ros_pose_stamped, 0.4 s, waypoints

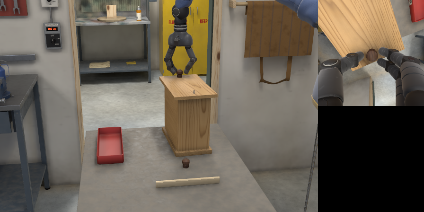R 717 -329 308, -1 2 -100, 97 -25 -1, 34, tips 0 -29 176, 15 28 178, -15 28 178. Base. Camera 668 1509 797, 8 -94 -34, -100 -8 -1
pose: {position: {x: 0.7174, y: -0.3294, z: 0.3084}, orientation: {x: -0.790, y: -0.613, z: -0.003, w: 0.009}}
gripper: {position: 0.0344}
thumb: {thumb_x: 0.0000, thumb_y: -0.0291, thumb_z: 0.1763}
index: {index_x: 0.0152, index_y: 0.0280, index_z: 0.1780}
middle: {middle_x: -0.0152, middle_y: 0.0277, middle_z: 0.1780}
base: {forward: 0.0000, left: 0.0000, turn_left: 0.000}

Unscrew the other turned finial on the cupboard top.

pose: {position: {x: 0.7176, y: -0.3296, z: 0.3040}, orientation: {x: -0.805, y: -0.593, z: -0.003, w: 0.010}}
gripper: {position: 0.0345}
thumb: {thumb_x: 0.0000, thumb_y: -0.0288, thumb_z: 0.1763}
index: {index_x: 0.0152, index_y: 0.0281, index_z: 0.1779}
middle: {middle_x: -0.0152, middle_y: 0.0278, middle_z: 0.1779}
